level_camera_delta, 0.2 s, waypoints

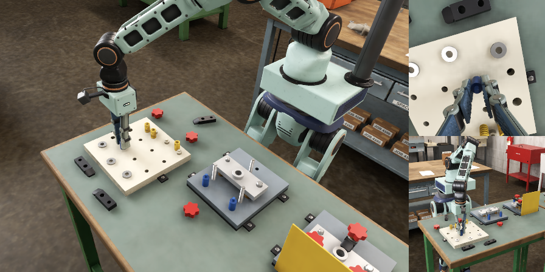R -196 629 708, 0 100 0, -67 0 75, 17. Base. Camera 1543, 4 65 76, 100 -7 0

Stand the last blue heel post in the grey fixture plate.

R500489500500500500483 B500500500
